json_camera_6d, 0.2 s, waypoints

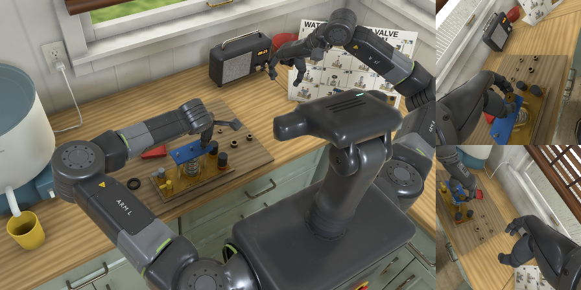R 195 -194 1097, -4 65 76, -88 -38 29, 52, tips 15 13 124, 24 80 125, 6 81 125, -10 40 66, -22 39 60. L -37 -13 1124, -5 67 74, -14 73 -67, 24, tips 15 -27 124, 24 -66 126, 7 -66 126, -10 -40 66, -21 -39 59. Base. Camera 994, 5 -65 -75
{"right": {"position": [0.195, -0.194, 1.097], "rotation": [-0.477, 0.656, -0.584, -0.878, -0.385, 0.285], "gripper": 0.052, "thumb": [0.015, 0.013, 0.124], "index": [0.024, 0.080, 0.125], "middle": [0.006, 0.081, 0.125], "ring": [-0.010, 0.040, 0.066], "little": [-0.022, 0.039, 0.060]}, "left": {"position": [-0.037, -0.013, 1.124], "rotation": [0.989, 0.138, -0.053, -0.138, 0.732, -0.668], "gripper": 0.024, "thumb": [0.015, -0.027, 0.124], "index": [0.024, -0.066, 0.126], "middle": [0.007, -0.066, 0.126], "ring": [-0.010, -0.040, 0.066], "little": [-0.021, -0.039, 0.059]}, "base": [0.000, 0.000, 0.000]}

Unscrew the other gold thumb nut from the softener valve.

{"right": {"position": [0.196, -0.194, 1.097], "rotation": [-0.478, 0.656, -0.584, -0.878, -0.385, 0.286], "gripper": 0.052, "thumb": [0.015, 0.014, 0.124], "index": [0.024, 0.080, 0.126], "middle": [0.006, 0.080, 0.125], "ring": [-0.010, 0.040, 0.066], "little": [-0.021, 0.039, 0.060]}, "left": {"position": [-0.037, -0.013, 1.124], "rotation": [0.968, 0.214, -0.132, -0.248, 0.712, -0.657], "gripper": 0.021, "thumb": [0.015, -0.029, 0.124], "index": [0.024, -0.064, 0.125], "middle": [0.007, -0.065, 0.125], "ring": [-0.010, -0.040, 0.066], "little": [-0.021, -0.039, 0.059]}, "base": [0.000, 0.000, 0.000]}
